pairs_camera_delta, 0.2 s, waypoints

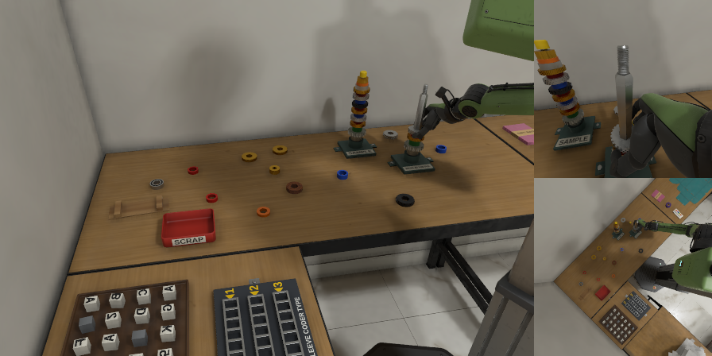R 444 -140 1252, -53 62 59, 27 -54 80, 33, tips 17 14 116, 15 79 116, 6 45 62, -10 43 56. Base. Camera 704, -2 -83 -56

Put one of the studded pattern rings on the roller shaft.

position x=+30 y=+1 z=-7 rotation rx=-0.1 ry=+0.1 rz=+0.1 grip=+1 thumb thumb_x=+0 thumb_y=-1 thumb_z=+0 index index_x=+0 index_y=+0 index_z=-1 middle middle_x=+0 middle_y=-1 middle_z=+1 ring ring_x=+0 ring_y=+0 ring_z=+1 | base forward=+0 left=+0 turn_left=+0.0
